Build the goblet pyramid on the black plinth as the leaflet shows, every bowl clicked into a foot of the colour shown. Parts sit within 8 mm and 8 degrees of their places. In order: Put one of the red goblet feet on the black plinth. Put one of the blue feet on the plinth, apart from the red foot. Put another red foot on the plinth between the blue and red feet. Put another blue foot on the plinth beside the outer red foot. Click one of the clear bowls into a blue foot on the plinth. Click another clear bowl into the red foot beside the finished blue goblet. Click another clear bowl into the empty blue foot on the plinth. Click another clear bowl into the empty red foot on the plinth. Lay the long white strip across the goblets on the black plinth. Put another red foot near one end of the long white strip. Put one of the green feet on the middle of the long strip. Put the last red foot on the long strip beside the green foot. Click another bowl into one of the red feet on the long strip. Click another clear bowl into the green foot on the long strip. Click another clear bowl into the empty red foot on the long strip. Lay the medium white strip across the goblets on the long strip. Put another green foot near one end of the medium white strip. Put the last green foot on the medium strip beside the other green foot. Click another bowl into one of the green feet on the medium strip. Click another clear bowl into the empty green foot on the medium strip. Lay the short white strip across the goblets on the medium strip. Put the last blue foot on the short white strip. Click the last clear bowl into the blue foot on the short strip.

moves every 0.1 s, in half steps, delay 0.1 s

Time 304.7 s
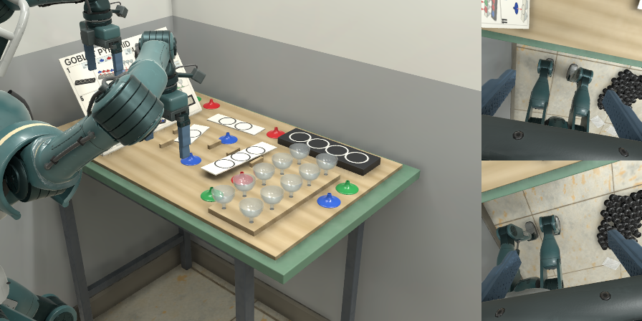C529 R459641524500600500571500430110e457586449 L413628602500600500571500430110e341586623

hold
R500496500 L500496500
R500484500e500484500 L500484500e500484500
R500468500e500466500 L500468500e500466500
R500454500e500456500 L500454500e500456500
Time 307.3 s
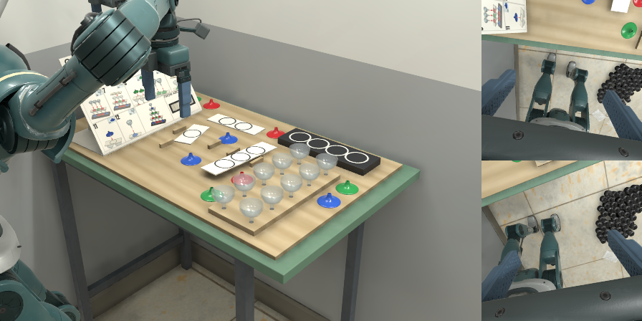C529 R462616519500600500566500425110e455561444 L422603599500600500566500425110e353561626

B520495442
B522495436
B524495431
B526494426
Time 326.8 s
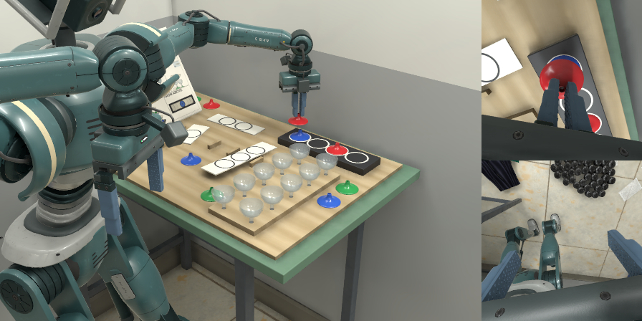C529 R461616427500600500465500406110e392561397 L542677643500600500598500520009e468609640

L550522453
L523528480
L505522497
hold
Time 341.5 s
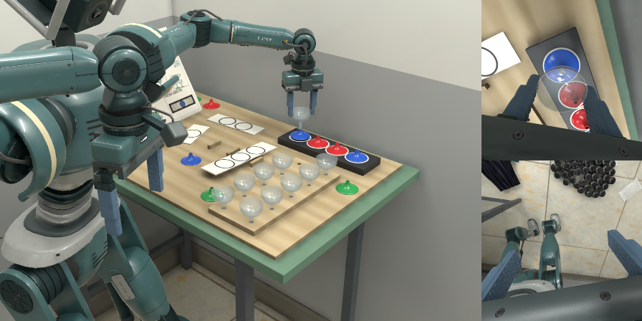C529 R461616427500600500465500406110e392561398 L542675643500600500598500520055e467609640

hold
L499506503
L499510503
L499510503
L500506500500500500519
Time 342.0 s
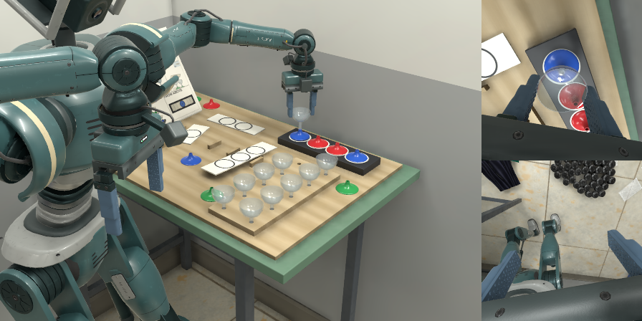C529 R461616427500600500465500406110e392561398 L541676643500600500598500520055e467609640

hold
hold
hold
hold
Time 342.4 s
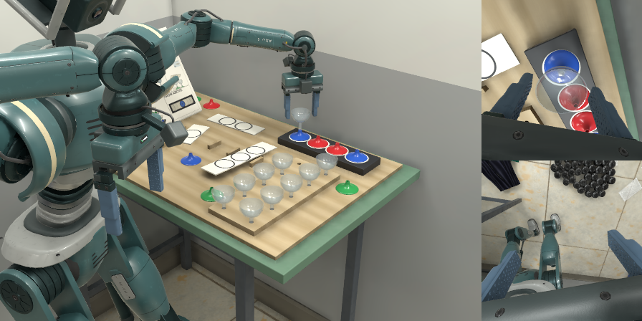C529 R461616427500600500465500406110e392561398 L541677644500600500598500520074e467609640

hold
hold
L500484500
L502468495500500500503
L505462471
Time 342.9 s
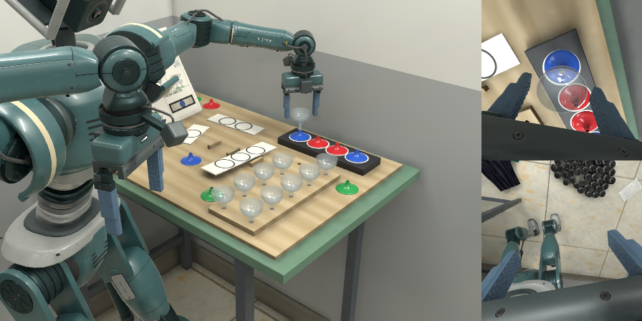C529 R461616427500600500465500406110e392561398 L541676643500600500598500520074e467609640

L512470443
L521488416
L525504401
L525512392
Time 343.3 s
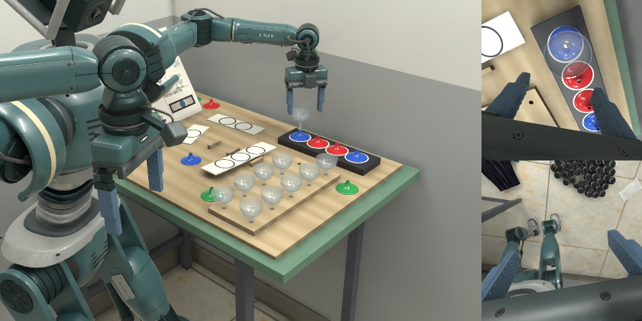C529 R461616427500600500465500406110e392561398 L544670632500600500598500520077e469609639

L525514392
L525514394
Re502500499 L525514394e555486471
L523514397e556484465
